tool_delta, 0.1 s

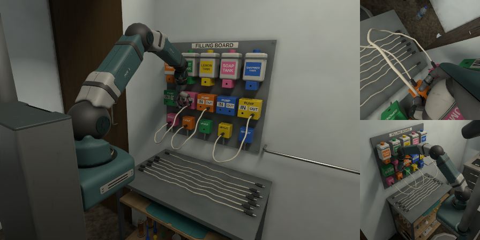R 50 243 1074, 63 77 -7, -68 60 42, 6, tips 18 32 107, 18 62 108, 6 44 70. Base. Camera 591, 1 28 96, 100 -3 0

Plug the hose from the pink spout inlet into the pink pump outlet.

R501500500500500500501t500499499i500500500m500500502 B500500500
